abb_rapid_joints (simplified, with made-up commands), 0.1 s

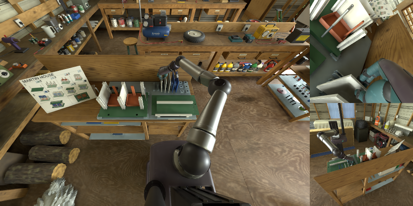R joints 29 78 69 56 -30 56 -88, 717 91 162, 26 5 -96, -1 100 5, 0, tips 15 39 124, 24 54 126, 6 54 125, -10 41 58, -19 36 59. Torso joints 795. Base. Head 0 56. Camera 16 153 808, 56 0 -83, 0 -100 0
MoveAbsJ [29.1,77.9,68.8,56.2,-29.6,56.0,-87.7], v10, fine, tool0;
g_MoveTo 0.1;
Set_thumb [14.9,39.0,123.8];
Set_index [23.9,53.8,125.9];
Set_middle [6.0,54.3,124.9];
Set_ring [-9.6,41.2,58.2];
Set_little [-19.3,35.9,59.2];
Set_torso [794.7];
Set_base [0.0,0.0,0.0];
Set_head [0.0,56.0];

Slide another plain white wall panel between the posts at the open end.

MoveAbsJ [29.5,72.9,69.9,57.6,-28.0,58.3,-84.7], v200, fine, tool0;
g_MoveTo 0.0;
Set_thumb [18.0,65.3,111.3];
Set_index [20.5,39.0,118.7];
Set_middle [5.1,41.4,117.9];
Set_ring [-9.7,41.3,57.7];
Set_little [-18.5,36.0,59.5];
Set_base [0.1,0.2,0.0];
